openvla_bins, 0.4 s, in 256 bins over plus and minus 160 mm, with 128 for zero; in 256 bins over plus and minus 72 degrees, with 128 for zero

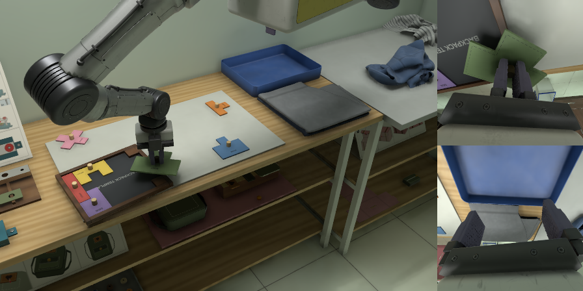R 221 -428 1590, -1 80 60, 71 -42 56, 94. L -169 32 1208, 0 80 60, 99 -9 13, 12. Base. Camera 826, 1 -80 -60

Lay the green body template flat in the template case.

128 128 128 128 128 128 255 84 149 100 128 84 94 1 128 128 128
